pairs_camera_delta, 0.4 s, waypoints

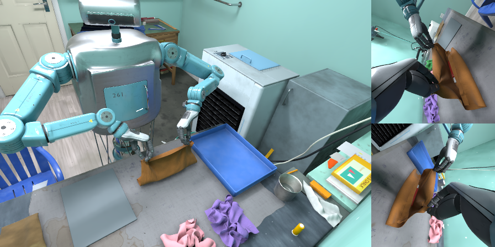R -168 140 861, 16 95 27, 96 -21 17, 0, tips 15 44 123, 20 56 126, 4 53 124. L 7 81 956, 16 95 27, 62 -32 72, 0, tips 15 -44 122, 19 -57 125, 4 -54 123. Base. Camera 814, 9 -77 -64

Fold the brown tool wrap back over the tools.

R: position x=-17 y=-4 z=+28 rotation rx=+3.0 ry=-1.1 rz=+1.4 thumb thumb_x=+3 thumb_y=+21 thumb_z=-10 index index_x=-1 index_y=-18 index_z=-8 middle middle_x=+1 middle_y=-4 middle_z=-2 | L: position x=-16 y=-3 z=+29 rotation rx=+3.0 ry=-0.7 rz=+1.6 thumb thumb_x=+2 thumb_y=-19 thumb_z=-9 index index_x=+0 index_y=+17 index_z=-7 middle middle_x=+0 middle_y=+5 middle_z=-3 | base forward=+0 left=+0 turn_left=+0.0
